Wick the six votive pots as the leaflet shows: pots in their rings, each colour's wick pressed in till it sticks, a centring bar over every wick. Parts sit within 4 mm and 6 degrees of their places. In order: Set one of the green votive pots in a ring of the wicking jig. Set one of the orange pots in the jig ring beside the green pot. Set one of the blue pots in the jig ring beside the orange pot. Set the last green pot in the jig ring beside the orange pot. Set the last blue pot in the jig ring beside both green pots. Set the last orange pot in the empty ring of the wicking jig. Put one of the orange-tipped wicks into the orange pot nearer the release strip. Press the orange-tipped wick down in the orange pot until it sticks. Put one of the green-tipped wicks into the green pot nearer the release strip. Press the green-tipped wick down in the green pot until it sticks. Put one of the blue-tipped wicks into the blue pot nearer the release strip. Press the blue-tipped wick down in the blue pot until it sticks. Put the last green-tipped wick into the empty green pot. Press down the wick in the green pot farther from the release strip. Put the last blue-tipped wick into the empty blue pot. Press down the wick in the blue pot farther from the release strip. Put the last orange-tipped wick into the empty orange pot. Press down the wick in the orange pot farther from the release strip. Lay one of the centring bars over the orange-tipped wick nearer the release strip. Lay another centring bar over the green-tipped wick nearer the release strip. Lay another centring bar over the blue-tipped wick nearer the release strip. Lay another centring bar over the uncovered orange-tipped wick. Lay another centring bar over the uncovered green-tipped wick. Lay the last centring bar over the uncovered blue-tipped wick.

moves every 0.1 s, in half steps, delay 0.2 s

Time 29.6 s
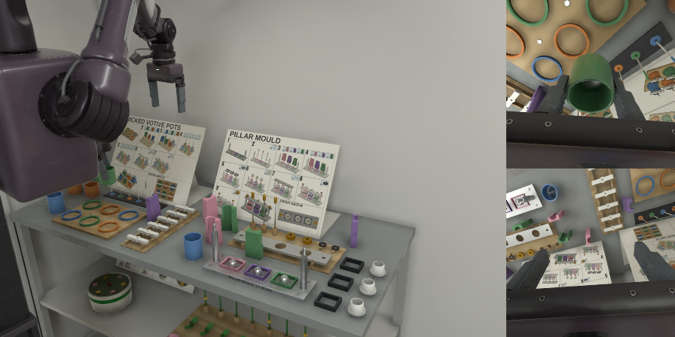C521 R437583578500600500426500567110e439493495 L367655624521598503486500599055e297552586

L447548501502514502500e497512496
L460536501502510500500e502508500
L471524499500506500500e504502501
L484512499e507502503
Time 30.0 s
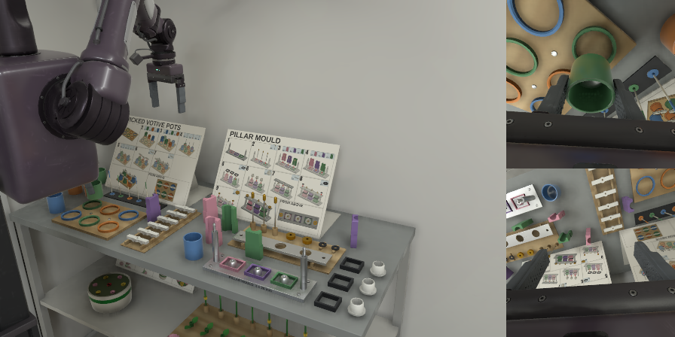C521 R437583578500600500426500567110e439493495 L354668625521598500498500600055e294555583

hold
L502496498
hold
hold
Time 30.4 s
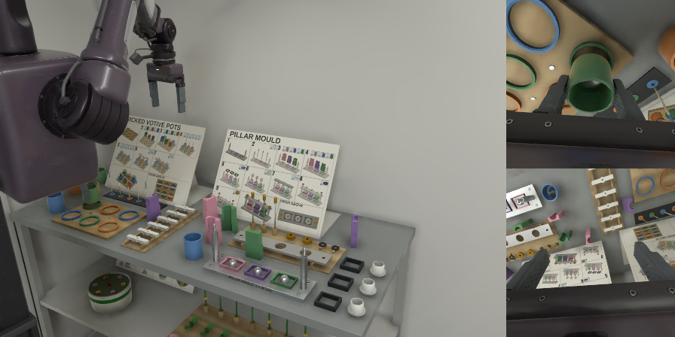C521 R437583578500600500426500567110e439493495 L351671625521598500500500600055e294556583

hold
L500502498
L498506498
L497514496
L499518496
